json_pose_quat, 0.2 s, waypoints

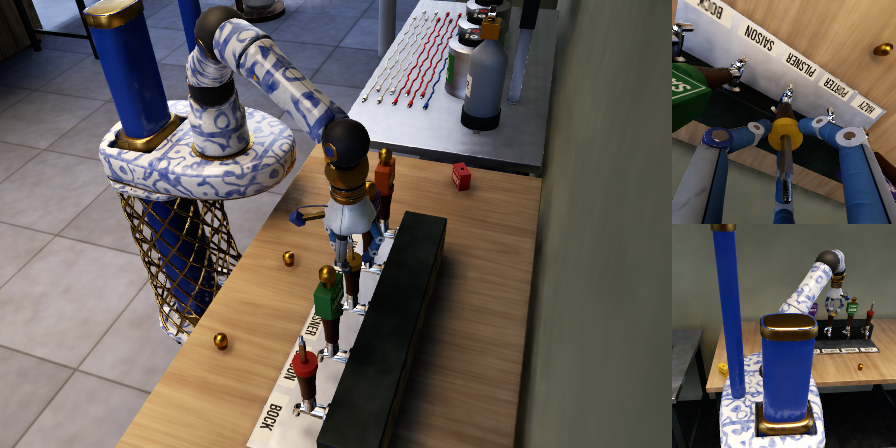R 521 -339 225, 1 0 -100, -1 100 0, 35, tips 0 -24 147, 23 14 146, -23 13 147. Base. Camera 766 -1020 941, -28 70 -66, 94 34 -4
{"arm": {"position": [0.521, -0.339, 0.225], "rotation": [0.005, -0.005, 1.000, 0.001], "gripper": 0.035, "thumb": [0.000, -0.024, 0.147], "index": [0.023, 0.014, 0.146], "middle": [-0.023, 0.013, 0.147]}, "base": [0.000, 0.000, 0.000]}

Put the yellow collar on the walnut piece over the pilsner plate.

{"arm": {"position": [0.521, -0.339, 0.226], "rotation": [-0.001, -0.006, 1.000, 0.005], "gripper": 0.043, "thumb": [0.000, -0.030, 0.147], "index": [0.028, 0.017, 0.146], "middle": [-0.027, 0.016, 0.147]}}
